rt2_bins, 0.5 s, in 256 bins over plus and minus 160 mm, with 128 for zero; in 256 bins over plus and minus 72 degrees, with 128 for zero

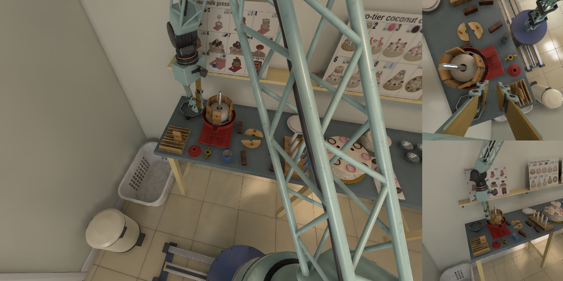R 687 444 227, 0 -10 -100, -88 48 -5, 25. Base. Camera 51 226 844, 58 13 -81, 22 -97 0

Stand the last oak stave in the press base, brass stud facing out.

0 66 197 85 121 136 167 219 128 128 128
